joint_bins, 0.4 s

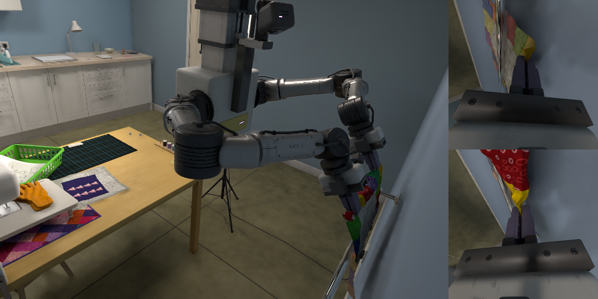R joints 102 43 -98 106 66 -72 -22, 611 -189 535, 59 1 -81, 81 1 59, 2. L joints 108 20 -99 97 70 -78 171, 602 26 570, 60 0 -80, 80 0 60, 2. Torso joints 591. Base. Camera 668 -842 946, -52 72 -46, 78 62 9

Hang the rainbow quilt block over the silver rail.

120 143 122 170 92 124 163 0 47 132 204 181 53 51 132 0 128 128 128 128
